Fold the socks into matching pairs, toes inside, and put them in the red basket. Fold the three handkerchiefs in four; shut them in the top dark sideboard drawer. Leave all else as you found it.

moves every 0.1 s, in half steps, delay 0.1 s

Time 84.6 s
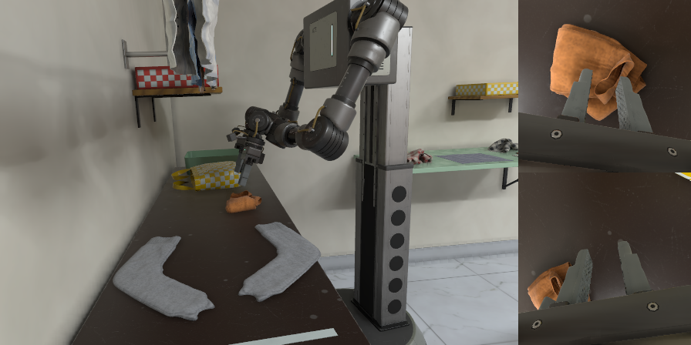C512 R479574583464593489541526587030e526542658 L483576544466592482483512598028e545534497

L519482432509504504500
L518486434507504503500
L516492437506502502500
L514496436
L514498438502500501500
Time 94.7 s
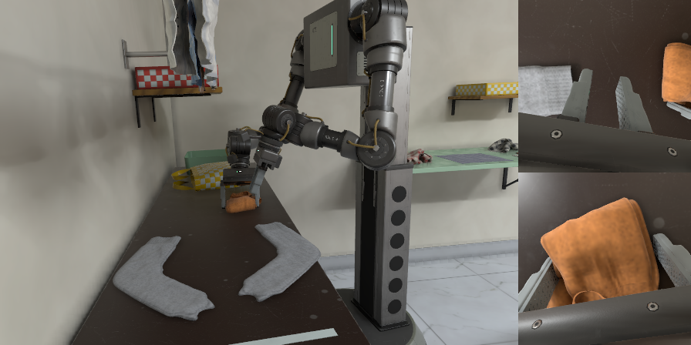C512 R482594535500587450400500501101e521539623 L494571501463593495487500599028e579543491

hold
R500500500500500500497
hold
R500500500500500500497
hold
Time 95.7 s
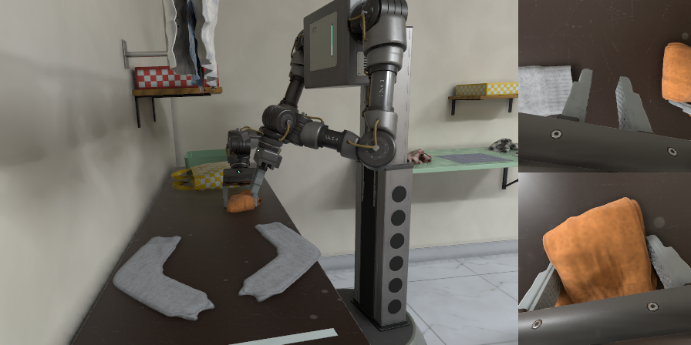C512 R482594536500587450400500501086e521539623 L494571501463593495487500599028e579543491

hold
R500500500500500500497
hold
R500500500500500500497
hold
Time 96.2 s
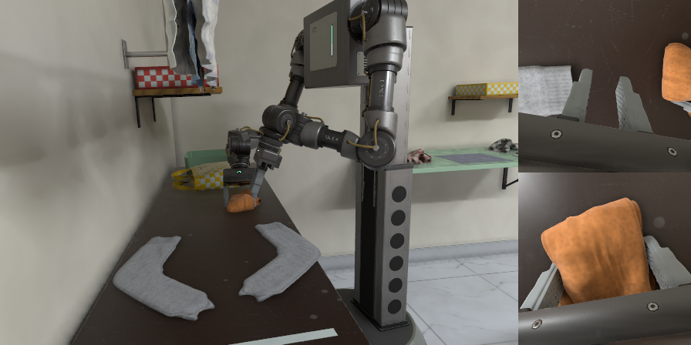C512 R482594536500587450400500501077e521539623 L494571501463593495487500599028e579543491

R500498500500500500497
hold
R500500500500500500497
hold
R500500500500500500497
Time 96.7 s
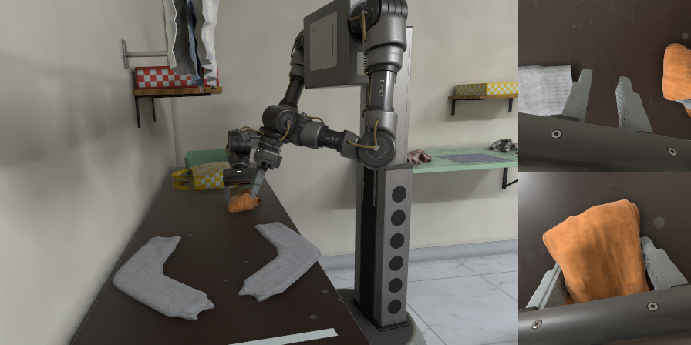C512 R482594535500587450400500501072e521539623 L494571501463593495487500599028e579543491

hold
R500500500500500500497
hold
R500500500500500500497
hold
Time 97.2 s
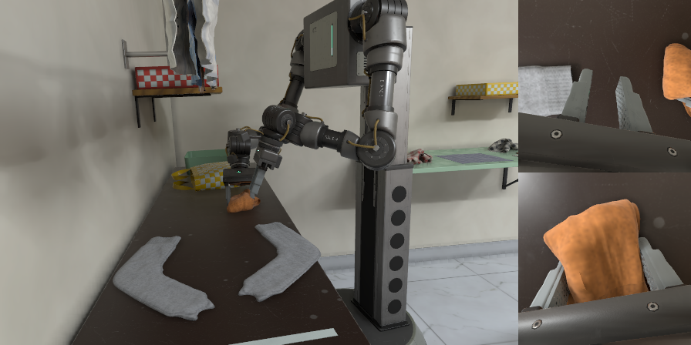C512 R482594535500587450400500501063e521539623 L494571501463593495487500599028e579543491

R500500500500500500497
hold
R502500501500500500497
hold
hold
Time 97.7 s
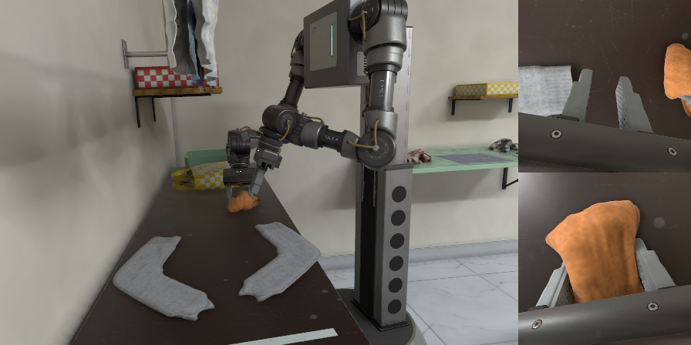C512 R482594536500587450400500501058e521539623 L494571501463593495487500599028e579543491

hold
hold
hold
R500500500500500500503
hold
R500500500500500500497
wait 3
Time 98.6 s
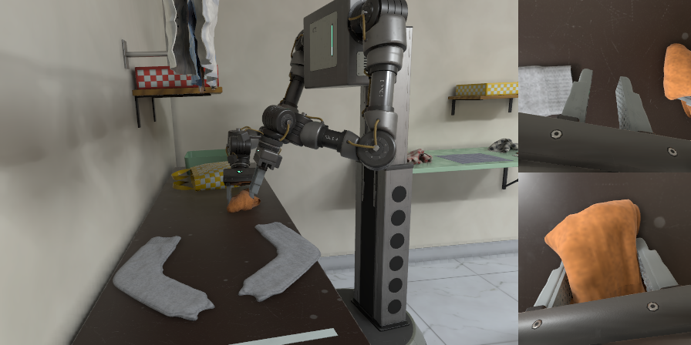C512 R482594536500587450400500501060e521539623 L494571501463593495487500599028e579543491

R500500500500500500497
hold
R500500500500500500497
hold
R500500500500500500497
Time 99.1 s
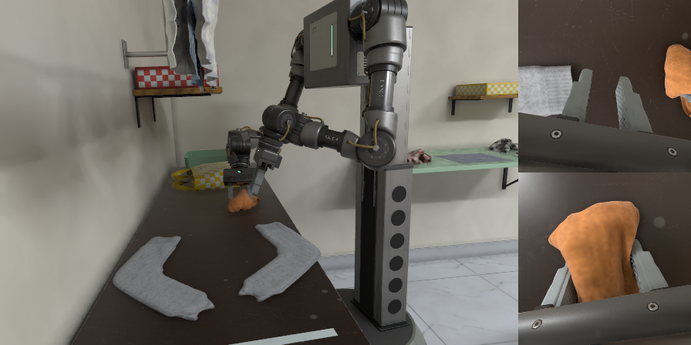C512 R482594536500587450400500501050e521539623 L494571501463593495487500599028e579543491

hold
R500500500500500500497
hold
R500500500500500500497
hold
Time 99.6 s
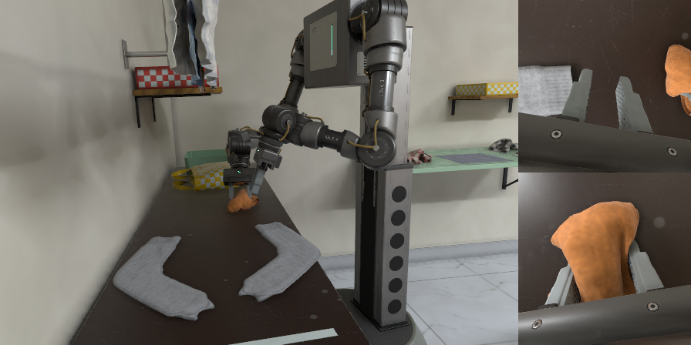C512 R482594535500587450400500501042e521539623 L494571501463593495487500599028e579543491

R500500500500500500497
hold
R500500500500500500497
hold
hold
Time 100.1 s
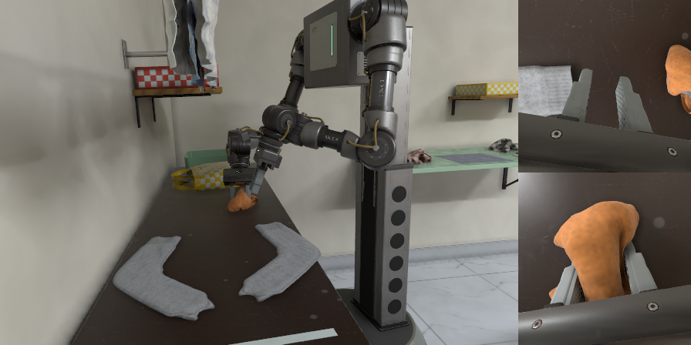C512 R482593535500587450400500501038e521539623 L494571501463593495487500599028e579543491

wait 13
R499492502
R501486503
R500476504500500500497
R502470505500500500496
R501466507500502500509
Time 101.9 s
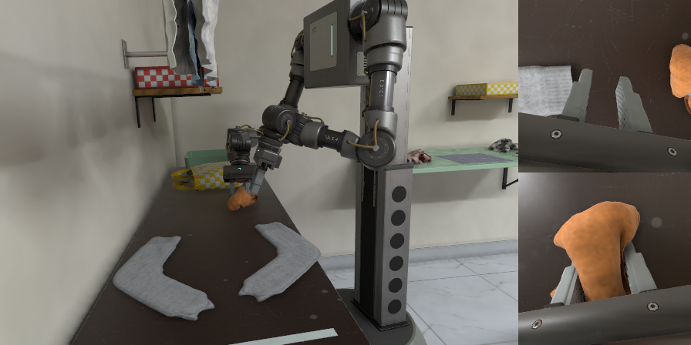C512 R482589536500587450400500501035e521539622 L494571501463593495487500599028e579543491

R502466510500504500497
R502468512500506500500
R501468513500506500497
R502470516500508500500
R502470516500510500497
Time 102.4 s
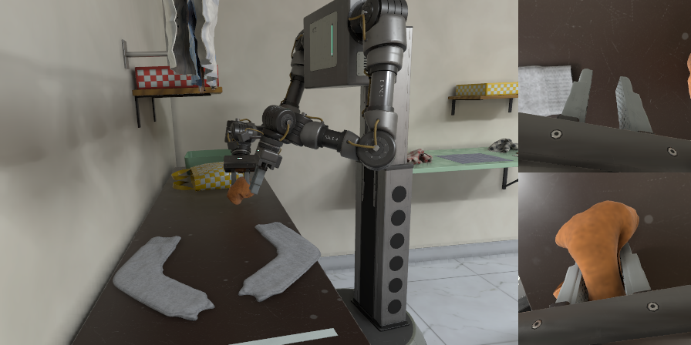C512 R483581539497586450400500506030e523539622 L494571501463593495487500599028e579543491

R503472519500510500500
R503472519500508500500e499500497
R503478519500506500500e485496509
R500482515502506501500e476494516
R500490509e481494514
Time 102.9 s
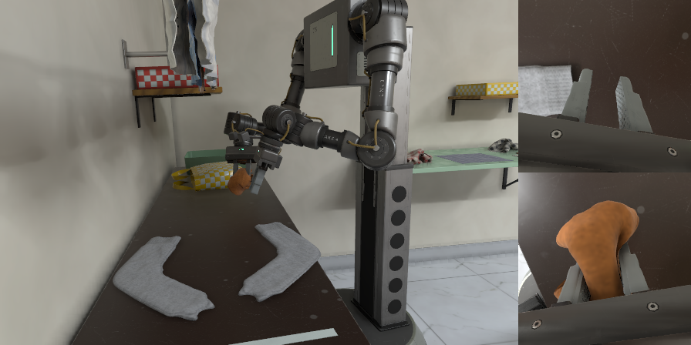C512 R483576543493586450401499512028e524540622 L494571501463593495487500599028e579543491

hold
hold
hold
hold
hold
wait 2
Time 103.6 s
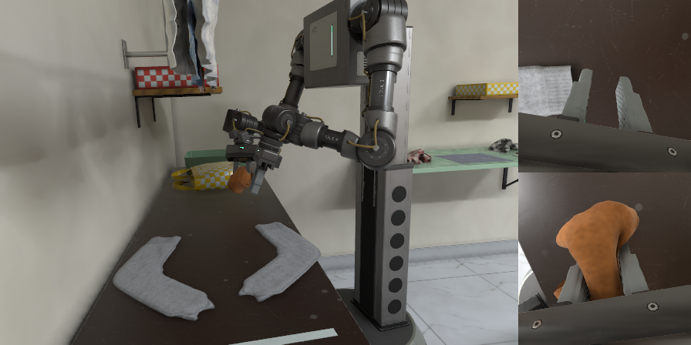C512 R483575544493587451401499513028e522539624 L494571501463593495487500599028e579543491

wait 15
E504499
E521494
E548486
E581477
E612468
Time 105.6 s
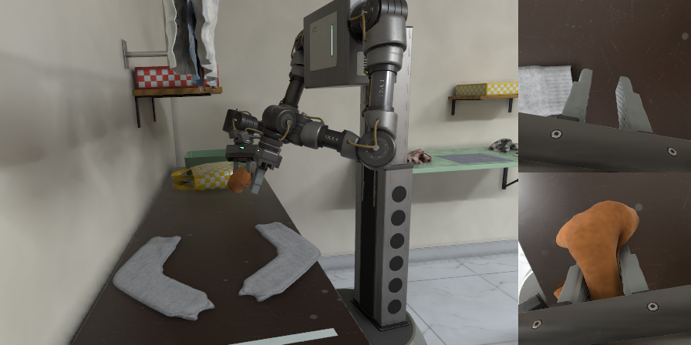C512 R483575544493587451401499513028e522539623 L494571501463593495487500599028e579543491

E636462
E651457
R500500500499500499500 E656456
E649457
E633462
